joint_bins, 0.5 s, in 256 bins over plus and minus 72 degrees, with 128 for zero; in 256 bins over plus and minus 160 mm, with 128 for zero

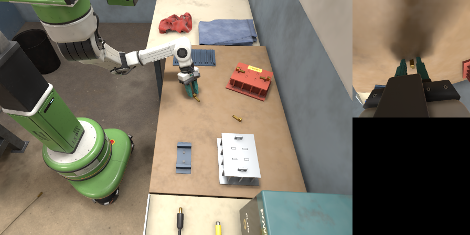R joints -107 37 83 109 -57 -95 -130, 676 192 23, 27 -26 -93, 69 72 0, 28. Torso joints 484. Base. Camera 738 -501 823, -12 55 -83, 98 18 -3

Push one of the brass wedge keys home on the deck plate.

128 128 128 128 128 128 128 0 128 128 128 128
